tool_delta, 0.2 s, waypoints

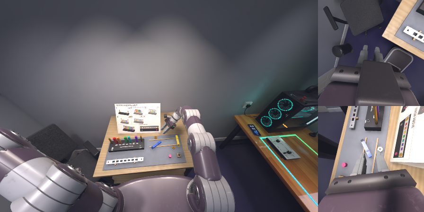R 36 788 507, -61 73 -31, -39 7 92, 31. L -488 717 153, -34 93 15, 89 27 36, 22. Base. Camera 930, 0 70 72, 100 0 0

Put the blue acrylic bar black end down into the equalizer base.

R489494545517486484500 L500500500 B500500500
